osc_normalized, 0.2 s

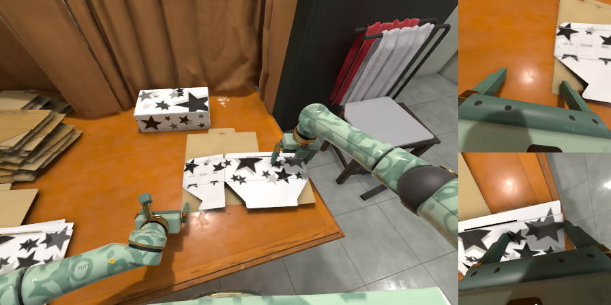R 539 -242 42, 1 10 -100, 0 -100 -10, 110. L 394 178 18, 72 3 -70, 1 -100 -3, 110. Base. Head -3 53. Camera 130 -5 643, 60 -3 -80, -5 -100 0

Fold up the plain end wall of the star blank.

[-0.004, 0.031, 0.142, 0.052, 0.006, 0.002, -1.00, 0.000, 0.000, 0.000, 0.000, 0.000, 0.000, -1.00, 0.000, 0.000, 0.000, 0.000, 0.000]
